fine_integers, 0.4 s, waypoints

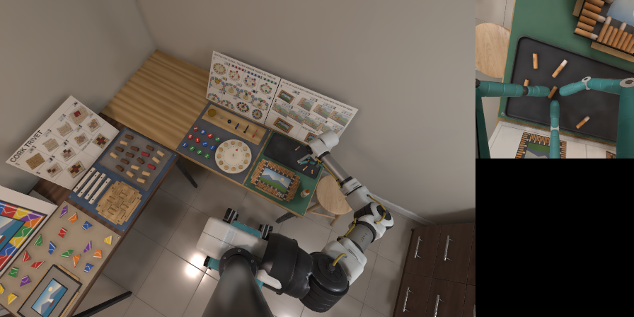R 578 -180 10, -1 1 -100, 29 96 1, 19, tips 0 -16 168, 14 7 167, -14 8 168. Camera 30 15 1178, 33 15 -93, 39 -92 0
57787,-17955,1025,-4656,-30982,-202,1851,0,-1553,16762,1378,746,16746,-1361,795,16760

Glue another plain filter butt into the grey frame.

58538,-18388,545,-4734,-31064,-22,1869,0,-1500,16749,1357,768,16766,-1343,795,16720
